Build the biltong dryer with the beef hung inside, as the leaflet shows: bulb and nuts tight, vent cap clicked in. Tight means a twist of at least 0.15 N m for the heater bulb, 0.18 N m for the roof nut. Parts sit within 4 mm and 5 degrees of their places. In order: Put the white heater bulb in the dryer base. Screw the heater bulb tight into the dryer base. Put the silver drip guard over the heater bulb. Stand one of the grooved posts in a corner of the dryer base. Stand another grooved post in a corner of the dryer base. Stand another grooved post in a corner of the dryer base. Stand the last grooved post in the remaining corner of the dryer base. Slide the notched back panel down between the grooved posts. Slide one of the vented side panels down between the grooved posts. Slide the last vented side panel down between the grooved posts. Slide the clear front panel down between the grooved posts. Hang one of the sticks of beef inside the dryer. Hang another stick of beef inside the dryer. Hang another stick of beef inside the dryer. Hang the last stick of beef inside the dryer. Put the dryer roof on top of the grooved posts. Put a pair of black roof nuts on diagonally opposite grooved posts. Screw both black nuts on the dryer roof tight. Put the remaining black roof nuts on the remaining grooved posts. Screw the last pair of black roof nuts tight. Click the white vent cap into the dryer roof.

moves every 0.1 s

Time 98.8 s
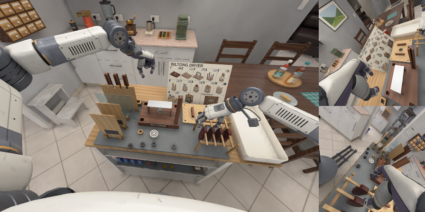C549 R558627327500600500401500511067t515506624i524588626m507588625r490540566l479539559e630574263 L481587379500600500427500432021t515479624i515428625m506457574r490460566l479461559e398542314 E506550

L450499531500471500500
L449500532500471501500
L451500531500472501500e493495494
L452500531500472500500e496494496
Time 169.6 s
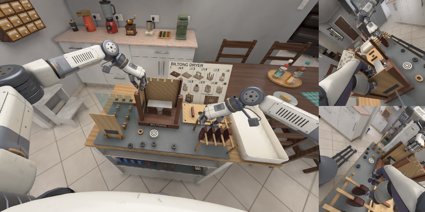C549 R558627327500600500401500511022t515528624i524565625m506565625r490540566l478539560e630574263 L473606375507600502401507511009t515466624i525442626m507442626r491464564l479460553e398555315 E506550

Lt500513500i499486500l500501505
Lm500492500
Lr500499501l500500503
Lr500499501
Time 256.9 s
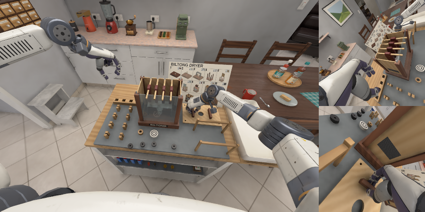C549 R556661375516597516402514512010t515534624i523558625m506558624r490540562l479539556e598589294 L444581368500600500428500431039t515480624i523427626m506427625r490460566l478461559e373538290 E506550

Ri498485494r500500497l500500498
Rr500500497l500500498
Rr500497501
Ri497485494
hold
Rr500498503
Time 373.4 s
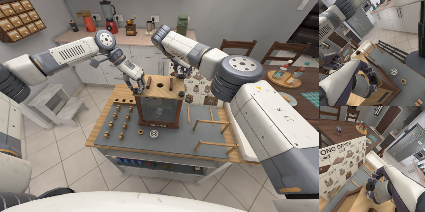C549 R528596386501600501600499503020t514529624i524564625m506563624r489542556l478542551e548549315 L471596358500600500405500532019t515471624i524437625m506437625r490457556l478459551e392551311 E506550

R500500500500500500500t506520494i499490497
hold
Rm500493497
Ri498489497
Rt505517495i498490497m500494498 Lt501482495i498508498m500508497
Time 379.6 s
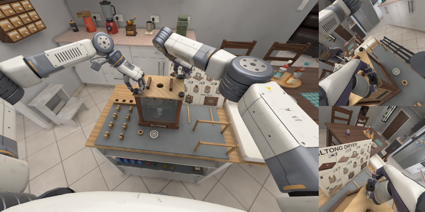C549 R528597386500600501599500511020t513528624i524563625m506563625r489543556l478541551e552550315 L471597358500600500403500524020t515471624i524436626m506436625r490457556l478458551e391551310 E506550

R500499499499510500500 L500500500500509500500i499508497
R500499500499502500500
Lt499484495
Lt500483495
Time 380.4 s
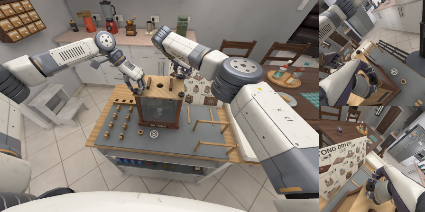C549 R529597386500600501600500505022t513527624i524564625m506563625r489543556l478541551e549550315 L471597358500600500404500529022t514472624i524436625m506435626r490457556l478458551e392551311 E506550

R500500500499473500500t500496500i500504500m500505500 L500500500500472500500t500504500i500495500m500496500e483494486
R500500499499462500500t501495500i500507500m500507500r500499504l500499503e548495498 L500500499500462500500t501505500i499494500m500494500r500502503l500501501
R500500498500455501500t501497500i500505500 L500499499500455500500m500496500r500503504l500502505e479481479
R501500498500452501500t501499500m500503500r500498507l501498506 L501499499500452500500r500502506l500501504
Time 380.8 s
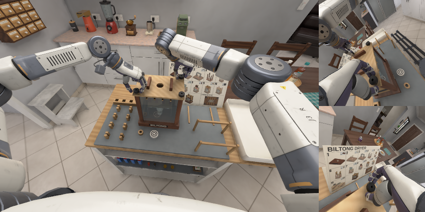C549 R528596386501600500587499549033t514522624i524570625m506571626r490542559l478541553e566548314 L471596358499600500401499484033t515477624i524430625m507429626r490459558l478460553e385547304 E506550

R501499499500453500500e549495490 L501499499500453500500l500501503
R500499500499454500500r500500504l500500503 L501499500500455500500l501500502
R500500501499455500500r500500502l500500502 L500500501500455500500r500500502
R500501500499455501500r500500502 L500501500500455500500t500499500r500500502l501500502e507485504
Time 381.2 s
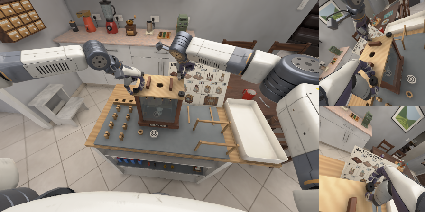C549 R528596386501600500543500590034t514522624i524571625m506571626r490541564l478540558e583547311 L471596358499600500428499430034t515478624i523429625m507429625r490459563l479460557e382540301 E506550

R500501500500455501500 L500500500500454500500r500500502l500500502
R500501500500454501500r500500502l501500501 L501499501501453500500r500500502
R501501500500451501500e525503488 L501500501501450500500r500500502l500500502e527490522
R501500501500450501500 L501500501500449501500
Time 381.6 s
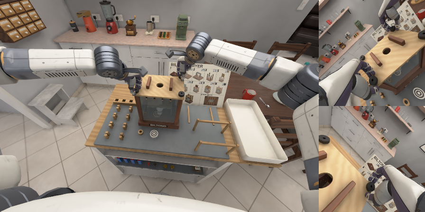C549 R528596385501600500482500598034t514522624i524571625m506571626r490541566l479539559e594550306 L471596358500600500482500402033t515477624i523429625m507429625r490460565l478460559e388536306 E506550

R501499502500450501500 L500500501500449501500e540487527
R500501501500452501500 L500500501499451501500
R500500501500451501500 L500500501500450501500
R500501501500451500500 L500501500499450501500e543498523
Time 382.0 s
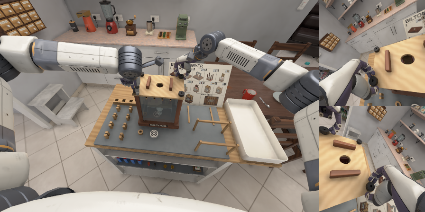C549 R528596385501600500426500567034t514522624i524571625m506571626r490541566l479539559e595554305 L471595358501600500547500412033t515477624i523429625m507429625r490460566l479460560e402532315 E506550

R500500501500451500500 L500501499499451501500e543490518
R499501501500455500500 L500501499499455501500e541479511
R499500500500458500500 L500500499499458501500e540474506
R499500500500463500500 L500499499499463500500e535476503
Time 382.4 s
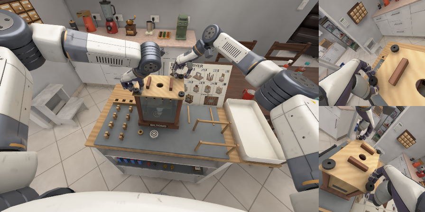C550 R528596386500600500401500512034t514522624i524571625m506571626r490541566l479539559e581556311 L471596358500600500589500455033t515477624i523429625m507429625r490460566l479460560e418526320 E506550

R499499499500475500500 L500499500500476500500
hold
hold
hold
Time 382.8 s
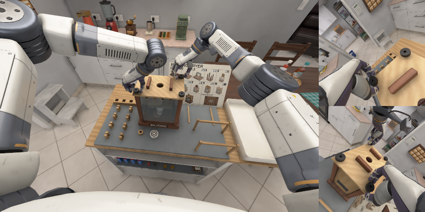C549 R528596385500600500400500490034t514522624i524571625m506571626r490541566l479539559e571554314 L471596358500600500597500475033t515477624i523429625m507429625r490460566l479460560e424523320 E506550

hold
hold
Rt501505500i500495500m500495500 Lt500495500i500505500m500505500
R500500500500502500500 L499500500500501500500i500509500
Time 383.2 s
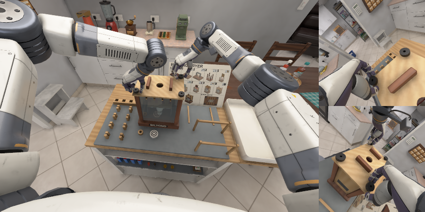C549 R528596386500600500400500490032t515523624i524570625m506570626r490541566l479539559e571554314 L471596358500600500597500474031t515476624i523430625m507430625r490460566l479460560e424523320 E506550

R501500500500503500500t500505500i500495500m500495500 L500500500500503500500i500504500m500505500
R501500499500505500500t500504500i500495500m500495500 L500500499500505500500t500496500i500505500m500506500
R501500499500508500500t500499500i500498500m500498500 L501500499500509500500t500496499i500502499m500502499e497495497
R500500500500519500500t501509497i499495498m500496498r500500498l500500499 L500500500500519500500t501487496i499507498m499506497r500500498l500500498
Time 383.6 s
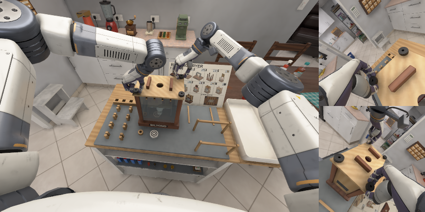C549 R528596385500600500400500497023t515527625i524565626m506564626r490541566l479539559e575555313 L471596357500600500595500468022t516473625i524436625m507435626r490460566l479460560e423522320 E506550

R501500500500531500500t502519494i498492497m500493496r500500497l500500497 L500500500500531500500t502477492i499510496m499509495r500500497
R500500500500542500500t503524492i498489496m500490495l501500497e549501481 L499500500499542500500t501476491i499511496m499511495l501500497
R500499499501548500500t504526491i498487496m500488495r500500497 L500499499500548500500t501476492i498512497m500511496r500500497
R499499499501550500500t504526490i498486495r500500497l501501498 L499499499500549500500t500481494i498510497m500509497r500500497l501499498e460498482
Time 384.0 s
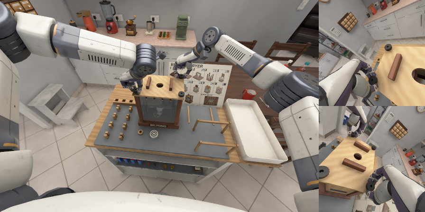C549 R529596386501600500411501545019t514530624i524564625m506564624r490541563l479539557e591556307 L471596358499600499568500427019t516470624i524436625m505436625r490460563l479460557e413521316 E506550

R499499499501550501500t504527490i497485495m499487495l501500498 L499499499500549499500t501478492i498512496m500511496l501500498
R499499500500548501500t504526491i497486496r500500497l500500498 L499499500500548499500t501476491i498513496m500512495r500500497l500500498e458505478
R499499500500548501500t504525491m499488495l500500498e500486500 L499500500500548499500m500511495l500500498
R499500501500551501500t504524492i498487496m500489496r500501497l500500498 L500499500500550499500t501477492i498512496m500510496r500499497l500500498e460512476
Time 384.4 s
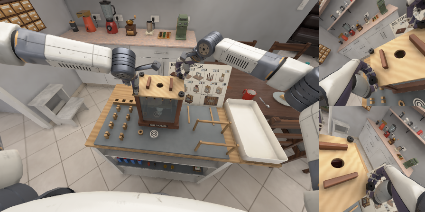C549 R529596385501600500455500590019t515530624i524564625m505563625r490540560l479540554e597549304 L471596357499600499510500401019t516470624i523436625m506436625r490460560l479460554e397522308 E506550

R499500500500550500500t503522492m501490496r500501497l500501498 L499499500500549499500t500478492r500499497l500499498
R500499501500548500500t503520493i498488496m501491496l500501498 L499499500500547499500i499511496l500499498
R500500500500545500500t503519494i498489496m500492496r500501498 L499500500500545499500t500480493m500510496r499499498e478510484
R500500500500544500500t503518495i498490497l500501499 L500500501500543499500i499511497m500509496l500499499
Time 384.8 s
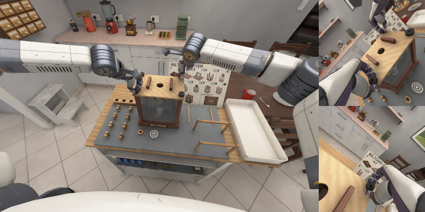C549 R529596385499600500517500598019t515529624i524564625m506563625r490541557l478541551e590546308 L471596357499600500449499414019t516470624i524436625m506436625r490459557l478459552e386528301 E506550

R500499500500542499500m500492497r500501499 L500499501500541499500
R500499501499541499500t503519494r500501499 L500499501500539499500i498510497r500498499e493527502
R500500501499543499500 L500499501500542499500t501481494e495541507
R500500501499545500500 L500499501500544499500e502547513
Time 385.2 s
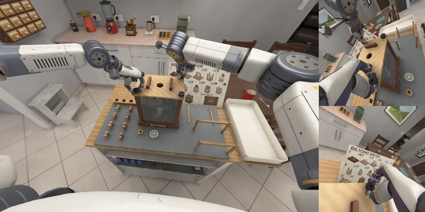C549 R528596386500600500567500575020t515529624i524564625m506563625r490543556l478541551e576546313 L471596358499600500412499453019t515470624i524436625m506436625r490457556l478458551e383537301 E506550

R500500500500547500500 L500499501500547499500m500509497e510540517
R501500500500548500500 L500500501500547500500
R501500501499549500500 L501500501500548500500
R501500500499539500500 L501499500500539500500
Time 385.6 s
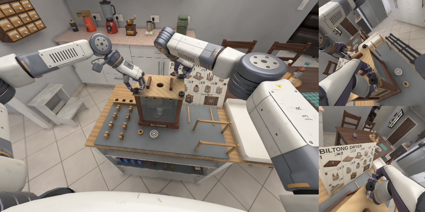C549 R529596386500600501598500522020t514528624i524563625m506563625r490543556l478542551e556548315 L471596358500600500401500513020t515471624i524437625m506436625r490457556l478458551e389548308 E506550

R500500500499522500500t504518494i499492497m499493497 L501499500500522500500
hold
Lt501482494i498509497
Rt505520494i498491498m500492497
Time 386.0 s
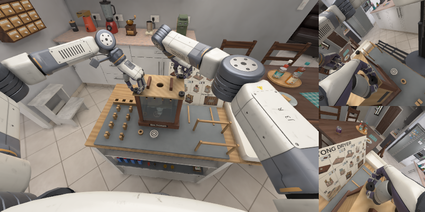C549 R528596386500600501600500503020t514529624i524564625m505563625r490543556l478541551e548549315 L471596358500600500405500532020t515471624i524437625m506436625r490457556l478458551e392550311 E506550

Rt505522493i498490497m500491496
Ri498489497
hold
Rt505521493
hold
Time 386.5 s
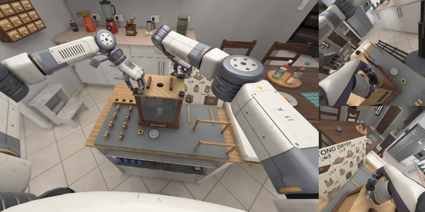C549 R528596386500600501600499503020t514529624i524564625m505563625r490543556l478541551e548549315 L471596358500600500405500532020t515471624i523437625m506436625r490457556l478458551e392550311 E506550

hold
R500500500500500500500t505520494i499490497m500492497
hold
hold
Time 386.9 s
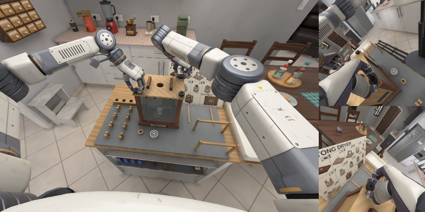C549 R528596386501600502600499503020t515529624i524564625m505563625r490543556l478541551e548549315 L471596358500600500405500532020t515471624i523437625m506436625r490457556l478458551e392550311 E506550

hold
R501500500499497501500t503512497i499494498m500495498 L501499500500497500500t500488497i499506498m500505498
R501500500498493501500t500502500i500499500m500499500 L501499500500493500500t500498500i500501500m500501500
R501500500498482501500t500498500i500502500m500502500 L500499500500482500500t500502500i500498500m500498500
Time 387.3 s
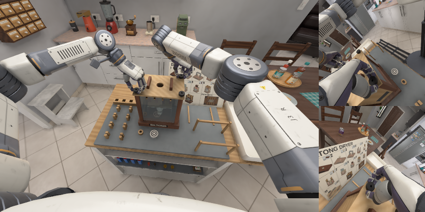C549 R528596386501600501600499509021t515527624i525564626m505564625r490543556l478542551e550549315 L471596358500600500403500526022t515473624i523436625m506435626r490457556l478458551e392549311 E506550

R501500500499470500500t500497500i500504500m500504500 L500499500500470500500t501503500i500496500m500496500
R501500499499459500500t500495500i500507500m500506500r500499501l500499501 L500499500500459500500t500505500i500494500m500494500r500501501l500501501e478488480
R501500498499454500500t500495500m501506500r500497503 L501499500500454500500i500494500m500495500r500501502l500500503
R501500498499452500500t500497500i499503500r500498506l501498505e552494491 L500500499500452500500i500497500r500502506l501502505e484477482
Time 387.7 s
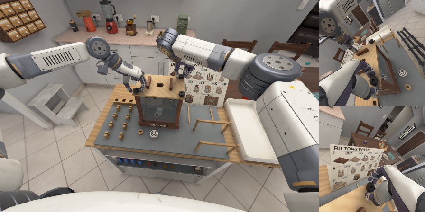C549 R529596386501600500581499559033t515522624i525571626m506570625r490540558l478540552e567547314 L471595358499600500404499472033t515477624i523429625m506429625r490458557l478459553e384546304 E506550

R500500499500454501500t500499500l501499504 L500500499500454500500t500501500r500501504l500501503
R500500500500456501500r500500503 L500499500500456500500r500502506l501502505
R500501500499456501500r500500502l500500504e540501487 L500500500500456500500r500501505e502482498
R500501501499455500500r500500502 L501500501500454500500
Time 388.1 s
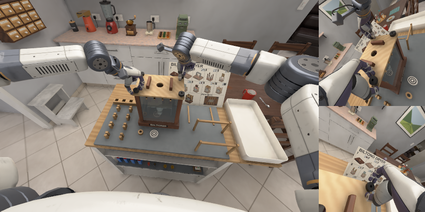C549 R529596385501600500533500594034t515522624i524571625m506571625r490540563l478539557e584547310 L471595357499600499436499424033t515478624i523429625m506429625r490460564l479461559e382538301 E506550

R500500500500454500500r500500502l501499503 L501500501501453500500r500500502l500500501
R500500500500453501500r500500502l500500501 L501500501501452500500l500500501
R501501500499450501500r500500502l500500501e524505488 L500500501500450500500e528488522
R501500501499449501500 L500500501500448500500
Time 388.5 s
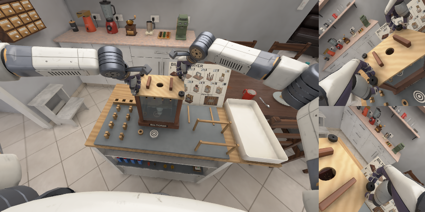C549 R529596385501600500470501595034t515522624i524571625m506571625r490540565l478539559e595549305 L471596358501600500494500400034t515478624i523429625m506429625r490460566l479461560e389534306 E506550

R501500501500451501500 L500500501500449501500
R500501501500452501500 L500500500500450501500e543492526
R500500501500452501500 L500500500499451501500
R499500501500450501500 L500501500499450501500
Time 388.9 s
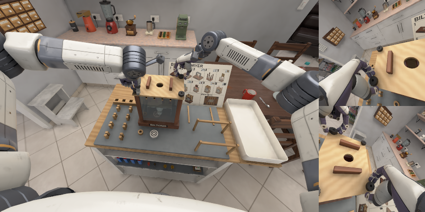C549 R529596385501600500419500558034t515522624i524571625m506571625r490540566l478539560e595554305 L471595358501600501556500417034t515478624i523429625m506429625r490460566l479461560e403531315 E506550

R499500501500451500500 L500501500499452501500e542495518
R499501501500454500500 L500501499499454501500e542484512
R499500501500458500500 L500500500499458501500e540475506
R500500499500465500500 L500500499499465500500e532477502
